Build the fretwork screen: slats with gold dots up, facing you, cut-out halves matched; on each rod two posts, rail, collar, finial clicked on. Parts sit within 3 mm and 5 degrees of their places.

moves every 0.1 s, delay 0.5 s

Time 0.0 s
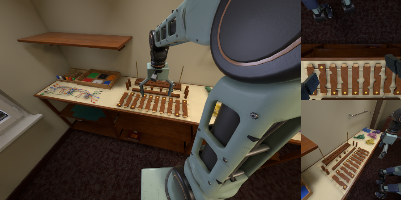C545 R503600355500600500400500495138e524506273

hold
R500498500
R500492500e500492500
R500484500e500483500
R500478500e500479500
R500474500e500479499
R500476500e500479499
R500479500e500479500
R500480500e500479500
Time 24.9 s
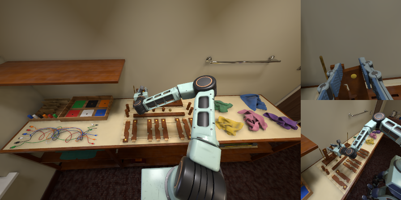C545 R479638418497527596599491505040e560581340

R500500499500500500500
hold
hold
R498504499
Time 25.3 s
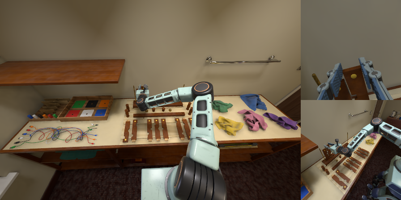C545 R479640428496522597600500504040e559586341

R496507499
R497507499
R499505500
R500504500
R500504500
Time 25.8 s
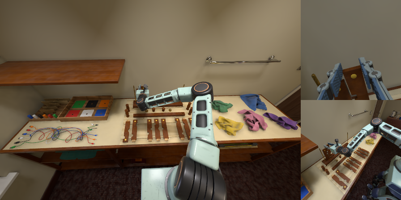C545 R479640428496522597600500504040e559586341

R500505500
R500505500
R500503500
hold
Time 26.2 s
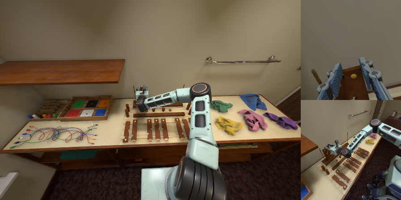C545 R478643428496522597600500504040e558588342

hold
R500500500500500500510
R500500500500500500508
hold
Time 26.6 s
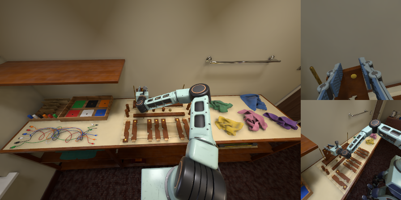C545 R478645428496522597600500504040e558589342

hold
R501499491
R501496476
R511497468495501499500
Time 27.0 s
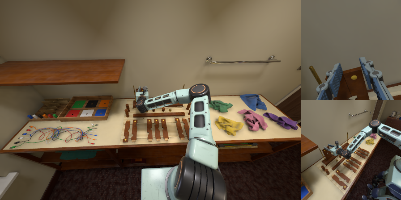C545 R478645428496522597600500504048e558589342

R528504470488502498500
R543512477482503496500
R550518484478503495500e536476477
R551521487476504496500
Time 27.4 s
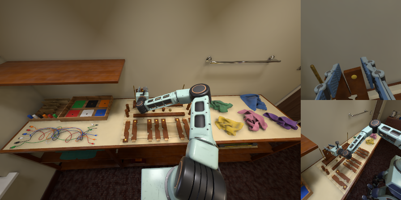C545 R479645425496522597600500504048e558589342

R551521488476504497500
R552521488476504497500
R550520487477503498500e520480477
R551521486478503498500e518485479
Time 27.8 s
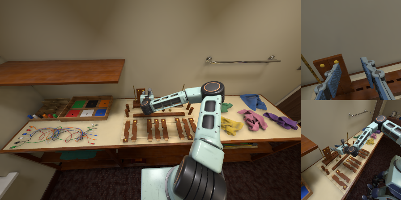C545 R495649412501546589600495501048e573579334

R550521486478503499500e515488482
R549521485479502500500e513493484
R549520485479501500500e514500486
R549519484479501501500e513506489
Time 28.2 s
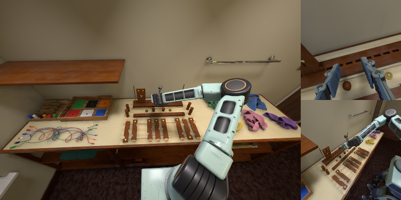C545 R517658407508573568600491498048e583569323

R548519484480501502500e513511491
R549518484481500502500e512515493
R551517484481500502500e511519495
R551516484481499502500e508522499
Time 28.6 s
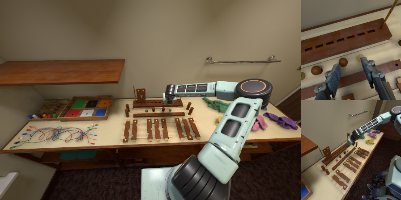C545 R540667401510591541599490498048e590566316

R551516485482499502500e505523502
R549518485483499503500e501525507
R547521486484499503500e497527511
R537524489487499501500e494525511
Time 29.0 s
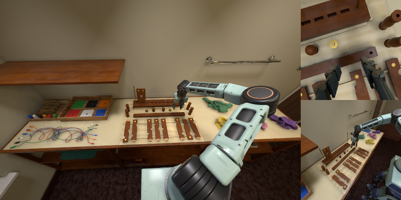C545 R562675394507599513600493500048e596573312

R524524493492499500500e494523511
R513519496495499499500
R505509499
hold
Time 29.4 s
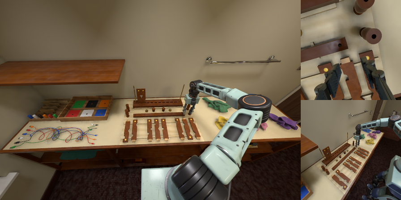C545 R584683387501599486600499502048e597584314

hold
hold
hold
R500504509
